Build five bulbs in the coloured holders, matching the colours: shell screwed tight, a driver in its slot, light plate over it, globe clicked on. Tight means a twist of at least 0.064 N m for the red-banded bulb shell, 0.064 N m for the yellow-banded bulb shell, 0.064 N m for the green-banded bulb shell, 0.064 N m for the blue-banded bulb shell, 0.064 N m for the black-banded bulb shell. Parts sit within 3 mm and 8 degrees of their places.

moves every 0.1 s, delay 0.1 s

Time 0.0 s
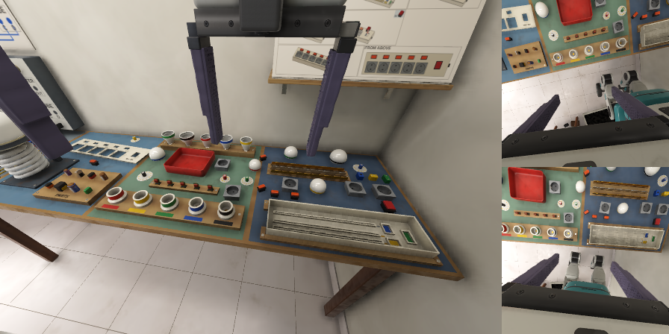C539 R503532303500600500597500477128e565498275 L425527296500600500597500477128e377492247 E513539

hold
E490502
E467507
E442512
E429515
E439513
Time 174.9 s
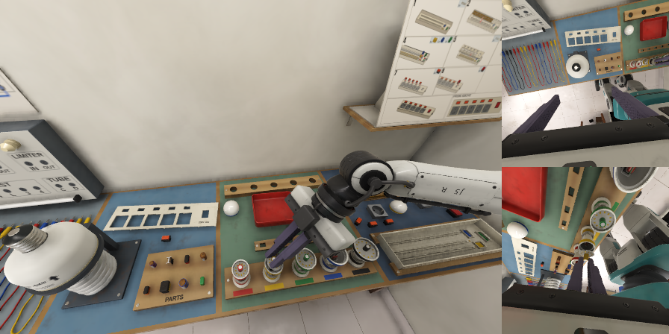C543 R511603284448583478539500408011e618548279 L407526269500600500600500510128e378490208 E494543

R500509501
R500508500501500500500
R500505500
R499503499
R498503499
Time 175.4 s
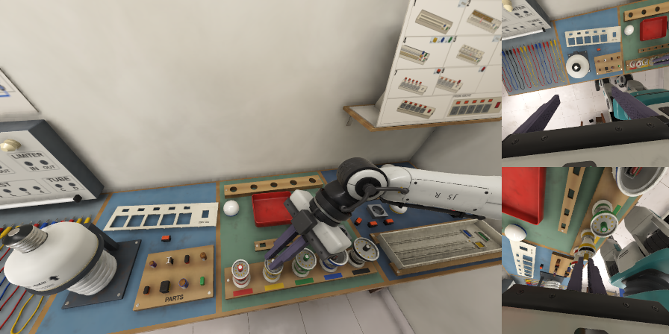C543 R511607284448583478539500408011e618550278 L407526269500600500600500510128e378490208 E494543

R498503499
R500503500
R501504501
R503504501
R504504502
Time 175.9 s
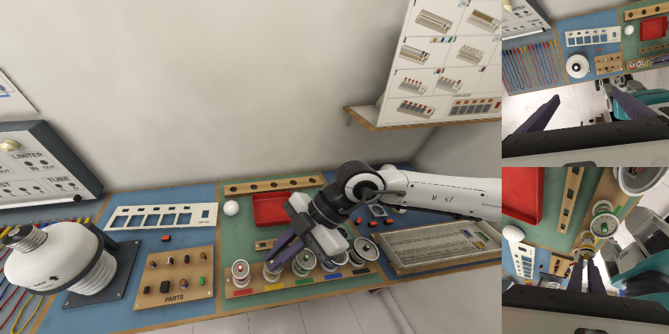C543 R510609284448583478539500408011e618551278 L407526269500600500600500510128e378490208 E494543

hold
R501502501
hold
hold
R501502501500500499514
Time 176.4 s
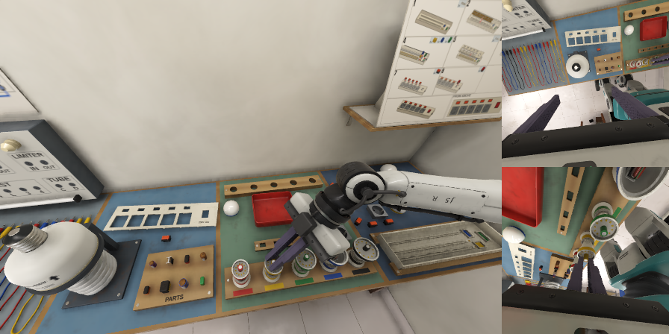C543 R511610285448582478539500408011e618551278 L407526269500600500600500510128e378490208 E494543

R501502501500500499508
hold
R500501500
hold
hold
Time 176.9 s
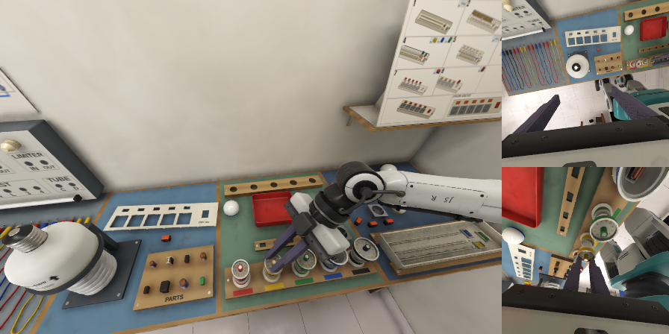C543 R511610285448583478539500408019e618551278 L407526269500600500600500510128e378490208 E494543

R500495500
R500486501
R509479505502500497500
R524477511504499490500e504479501
R540480519507497484500e503476501
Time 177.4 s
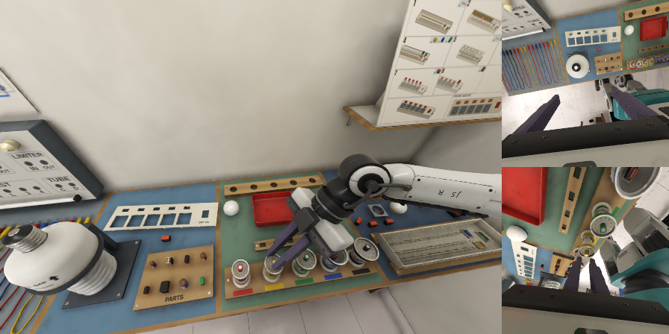C543 R515603286452585480539501408019e619546278 L407526269500600500600500510128e378490208 E494543

R553487527509493481500e503479499
R560494531510491480506e506484495
R562498532510490480500e506488494
R562500533510490481500e508491491
R562502534511490482500
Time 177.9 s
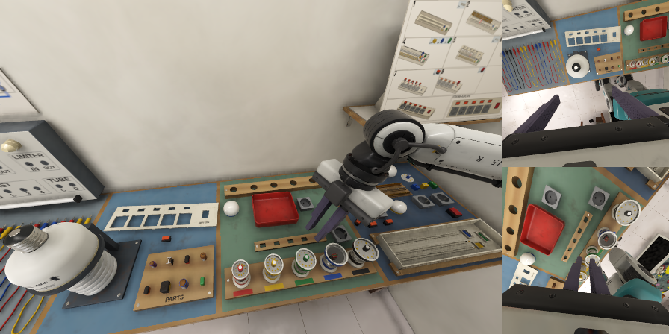C543 R545598301486599492552501415019e623537275 L407526269500600500600500510128e378490208 E494543

R561502535511490484500
R561503535511491485500
R560504535511492486500
R560505535511492486500
R560505536510492487500
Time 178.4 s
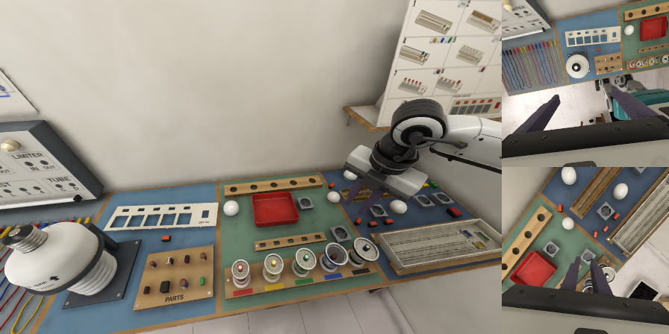C543 R578600320513598513566501425025e629537265 L407526269500600500600500510128e378490208 E494543

R559505536510493489500
R558505536511493490500
R558506535511493490500
R558507535510495491500
R557508535509495492500
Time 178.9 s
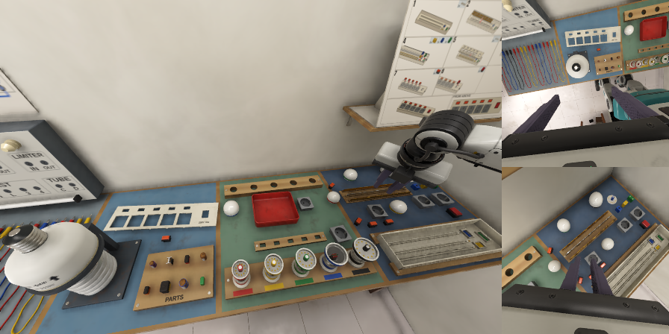C543 R610602340528590533575501434025e633538255 L407526269500600500600500510128e378490208 E494543

R557508535509496492500
R557509535509497493500
R556510535507497494500e499500506
R555511534506498494500
R555512534506499495500
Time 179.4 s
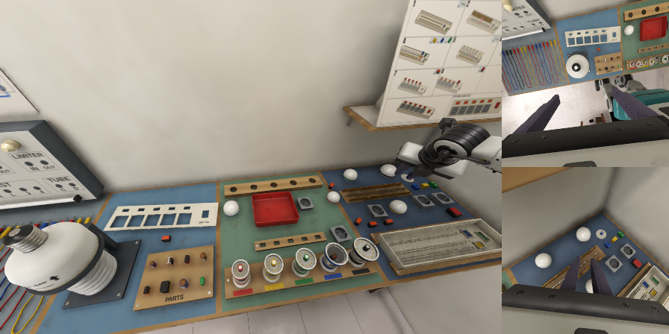C543 R640607359536581547579500439025e632539256 L407526269500600500600500510128e378490208 E494543

R554516532504499497500
R550518530
R544520527502500498500
R537520522
R525519515
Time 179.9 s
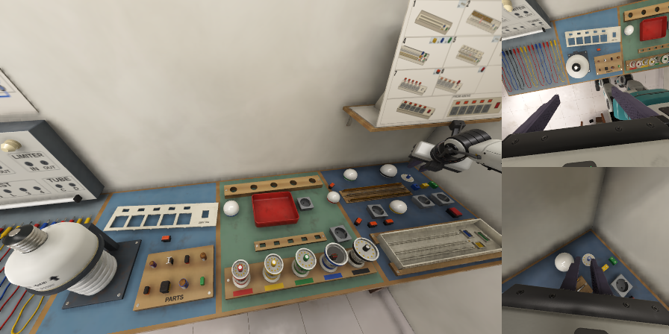C543 R665615374538577551580500439025e626544268 L407526269500600500600500510128e378490208 E494543

R514517508
R507510503
hold
hold
R500501500
